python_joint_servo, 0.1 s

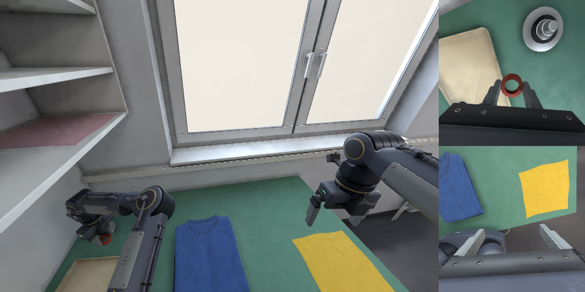R joints 0 -8 3 95 -20 94 2, 325 -305 392, 0 0 -100, 0 -100 0, 110. L joints -9 73 -96 83 69 79 -1, 453 482 102, -1 0 -100, 97 -26 -1, 43. Torso joints 530. Base. Camera 63 -1 770, 87 -1 -49, -1 -100 0
right.servo_j([0.000, -0.144, 0.055, 1.665, -0.341, 1.636, 0.035])
right.gripper.move(0.110)
left.servo_j([-0.159, 1.283, -1.681, 1.456, 1.204, 1.372, -0.018])
left.gripper.move(0.043)
torso.move(0.530)
base.move(0.000, 0.000, 0.000)

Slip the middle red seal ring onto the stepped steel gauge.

right.servo_j([-0.001, -0.144, 0.057, 1.660, -0.341, 1.642, 0.036])
left.servo_j([-0.012, 1.281, -1.652, 1.198, 1.207, 1.418, 0.087])
left.gripper.move(0.041)
torso.move(0.528)
